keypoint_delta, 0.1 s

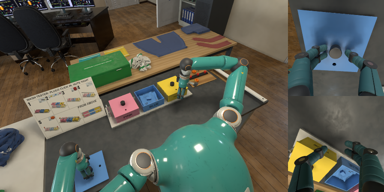R 194 707 687, 0 100 -1, -46 -1 -89, 44, tips 0 -31 145, 12 30 147, -12 30 146. L -373 815 272, 0 100 0, -44 0 90, 44, tips 0 31 146, 12 -30 147, -12 -30 147. Base. Camera 850, -6 71 70, 100 9 0

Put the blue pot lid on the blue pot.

R500500500502500505498500497t500500500i500501500m500501500 L500500500503500494497500506t500495500i500505500m500504500
